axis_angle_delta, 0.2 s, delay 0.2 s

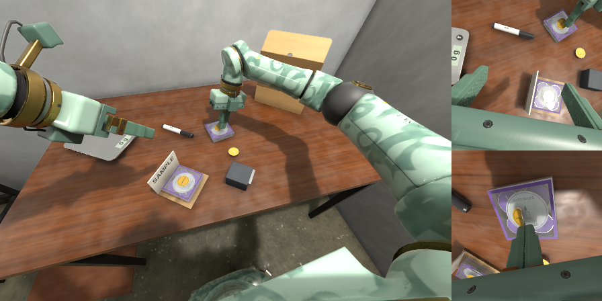R 624 -137 50, -11 25 -96, 12 -96 -26, 0. L 513 103 210, 45 -37 -81, -63 -78 1, 104. Base. Camera 229 -23 425, 58 -19 -79, -31 -95 0

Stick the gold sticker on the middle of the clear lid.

right position: -0.1 0.3 -0.9; rotation: -0.99 -0.11 -0.03 17.9
left position: 0.0 0.0 0.0
base: 0.0 0.0 0.0
